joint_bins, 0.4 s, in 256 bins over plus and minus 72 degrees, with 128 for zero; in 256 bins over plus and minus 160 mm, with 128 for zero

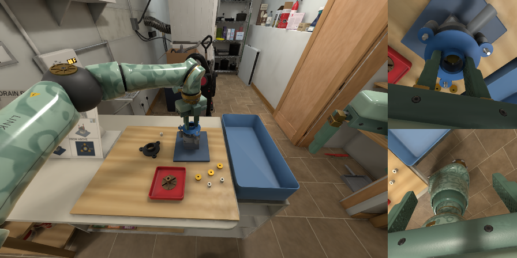R joints 138 62 -100 122 -106 124 -143, 382 -267 285, 0 0 -100, -32 -95 0, 110. L joints 112 15 -104 68 -108 101 60, 595 93 148, 1 1 -100, 65 -76 0, 33. Torso joints 269. Camera 178 14 493, 75 12 -65, 16 -99 0

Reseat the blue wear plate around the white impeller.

128 128 128 128 128 128 128 255 126 128 128 128 127 126 129 65 128
